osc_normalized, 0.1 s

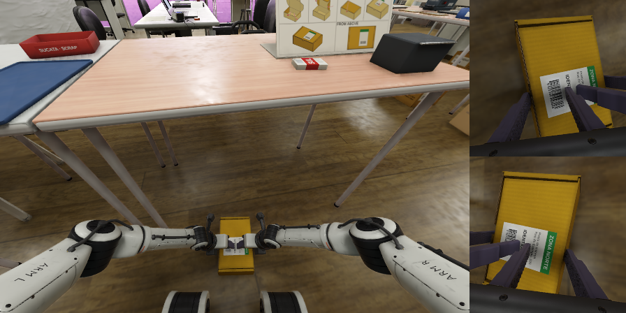R 395 -54 134, 15 31 -94, 7 -95 -31, 65. L 394 47 133, 17 -30 -94, -3 -95 30, 65. Base. Head 0 46. Camera 151 0 981, 69 0 -72, 0 -100 0

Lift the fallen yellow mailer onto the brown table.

[0.000, 0.000, 0.000, 0.000, 0.000, 0.000, 0.03, 0.000, 0.000, 0.000, 0.000, 0.000, 0.000, 0.03, -0.027, 0.004, 0.007, 0.000, 0.000]
